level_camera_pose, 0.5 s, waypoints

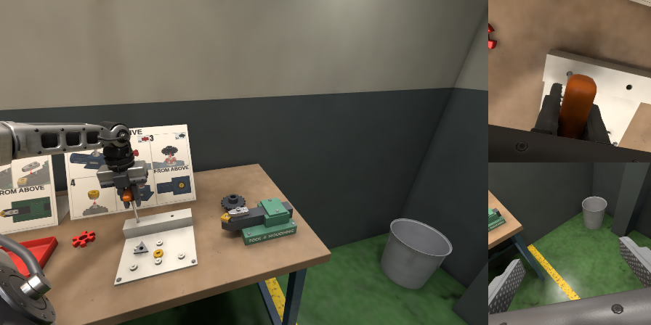R 340 70 -187, 32 47 82, 95 -12 -30, 110. L -327 376 496, 0 100 0, 96 0 29, 19. Base. Head 36 26. Camera 496, 0 44 90, 100 0 0
R585518203532547582595488470110 L418594374500600500596500529019 B500500500 E500500

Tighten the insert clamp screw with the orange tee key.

L429575374500600500590500544009
